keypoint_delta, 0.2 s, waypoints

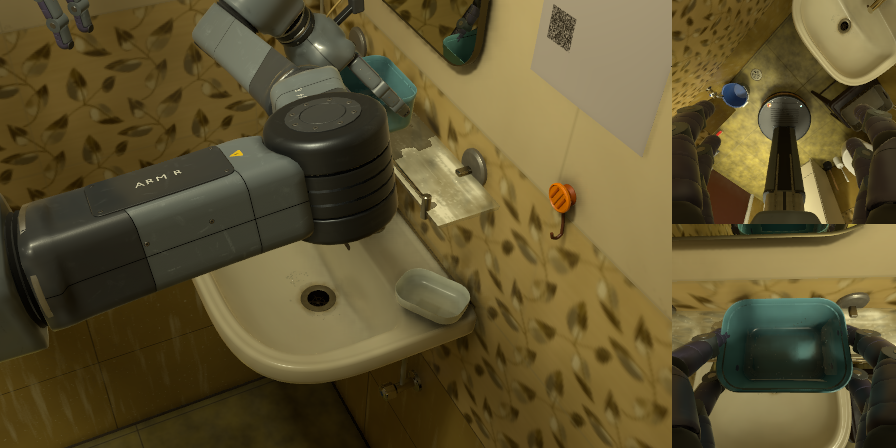R 62 688 1037, 58 77 29, 44 1 -90, 119, tips 22 -69 176, 22 69 176, -22 67 176, -22 -67 176. L -398 508 930, 0 100 0, 94 0 -34, 151, tips 22 88 176, 22 -88 176, -22 -88 176, -22 88 176. Camera 1905, 1 68 73, 100 -2 0

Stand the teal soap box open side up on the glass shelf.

R530504514505500488493501515t500518501i501473501m501475500r501524500 L500499500
